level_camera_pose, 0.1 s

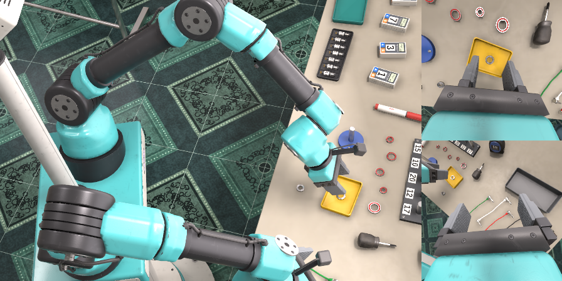R 65 1314 545, 64 68 36, 46 4 -89, 94. L 148 1465 855, 46 88 -12, -26 1 -97, 48. Camera 1546, -10 82 56, 99 12 0
R516828386564568536546504411094 L537866464546588488474501403048

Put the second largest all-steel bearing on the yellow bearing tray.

L533859465546588488474501403051
